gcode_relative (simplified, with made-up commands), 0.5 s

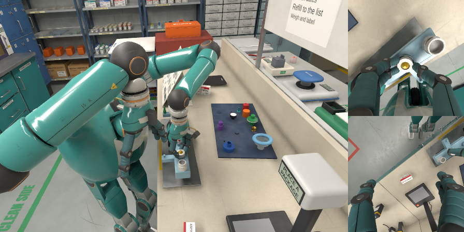R 384 -214 325, 0 0 -100, 0 100 0, 126, tips 0 -75 146, 12 74 147, -12 74 147. L 338 36 110, -1 2 -100, -13 -99 -2, 25, tips 0 21 146, 12 -21 147, -12 -21 147. Base. Camera 671 -517 694, -45 71 -54, 86 51 -5

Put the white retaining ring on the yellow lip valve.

T2 G91 G1 X0.0 Y0.0 Z0.0 A0.0 B0.0 C0.0 S38.4
T2 M100 (thumb) 0.0 13.1 1.5
T2 M100 (index) 0.0 -12.0 1.3
T2 M100 (middle) 0.0 -13.0 1.4
